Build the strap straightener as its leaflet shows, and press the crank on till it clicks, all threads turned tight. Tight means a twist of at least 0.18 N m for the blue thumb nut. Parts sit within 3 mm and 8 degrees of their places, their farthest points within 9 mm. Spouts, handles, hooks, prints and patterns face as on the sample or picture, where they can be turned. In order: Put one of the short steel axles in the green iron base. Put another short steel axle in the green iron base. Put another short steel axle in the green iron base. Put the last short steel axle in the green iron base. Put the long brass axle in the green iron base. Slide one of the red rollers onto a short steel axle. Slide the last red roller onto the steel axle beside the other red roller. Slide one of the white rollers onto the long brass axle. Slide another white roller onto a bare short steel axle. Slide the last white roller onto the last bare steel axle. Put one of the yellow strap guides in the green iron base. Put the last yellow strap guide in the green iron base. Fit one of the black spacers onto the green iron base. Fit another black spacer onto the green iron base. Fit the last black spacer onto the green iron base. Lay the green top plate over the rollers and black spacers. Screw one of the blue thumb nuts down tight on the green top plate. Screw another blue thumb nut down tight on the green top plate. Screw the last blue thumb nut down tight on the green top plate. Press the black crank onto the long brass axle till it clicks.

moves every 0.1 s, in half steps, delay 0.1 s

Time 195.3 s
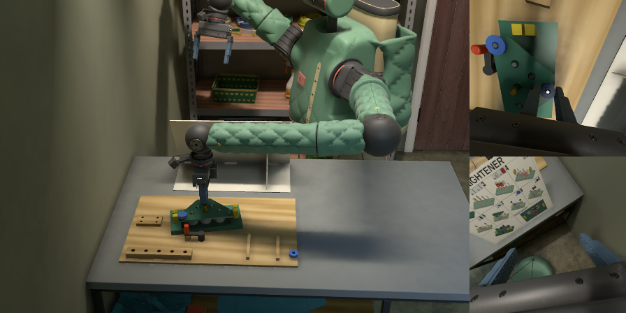C531 R474700741482590461408499540110e456646885 L472763622500600500526500597025e597697604

L500496503500618500500e487510500
L501496504500616500500
L499496506500618500500e487510500
L501496504500618500500
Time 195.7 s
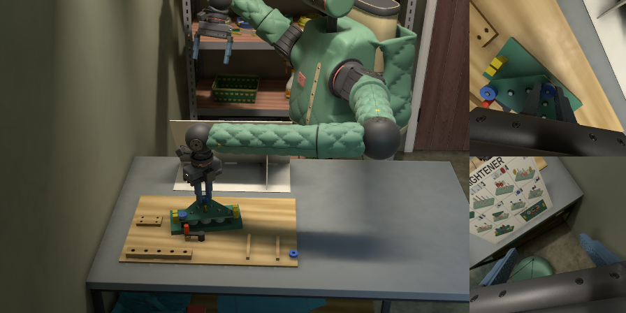C531 R474700741482590461408499540110e456646885 L472763622500600500584500554025e597699604

L501496504500618500500e487508500
L501496504500618500500
L501496504500616500500e487510500
L501496504502618499500
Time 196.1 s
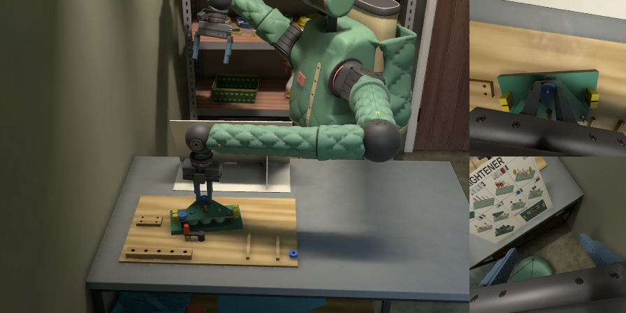C531 R474700741482590461408499540110e456646885 L472763622500600500597500474025e597701604

L501496504502618499500e486506501
L501496504500604500500
L501496504500580500500
L501496504500554500500
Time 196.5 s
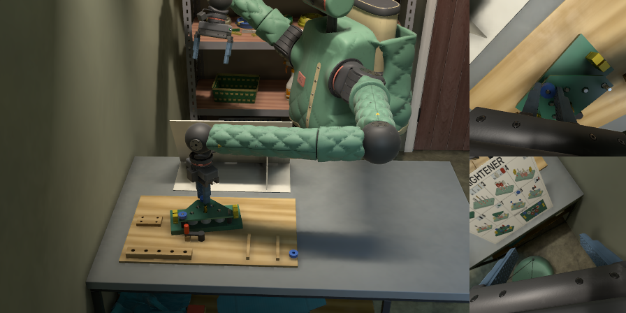C531 R474700741482590461408499540110e456646885 L471764622500600500546500411025e597703603

L501496504500526500500
hold
hold
L501496504500498500504
